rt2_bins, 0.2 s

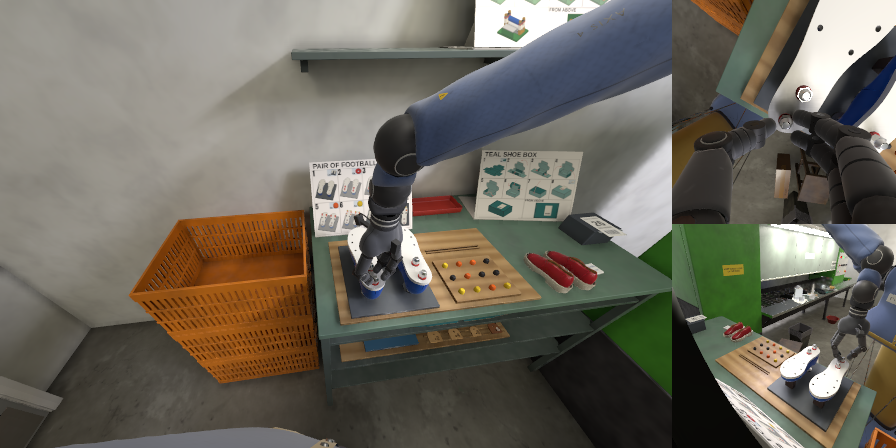R 519 70 158, 0 0 -100, 84 -54 0, 19, tips 0 -22 176, 15 20 178, -15 20 178. Base. Camera 135 29 639, 72 29 -64, 37 -93 0

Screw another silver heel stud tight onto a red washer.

0 128 127 125 128 128 203 222 128 128 128 128 128 128 128 128 128 128 128 128
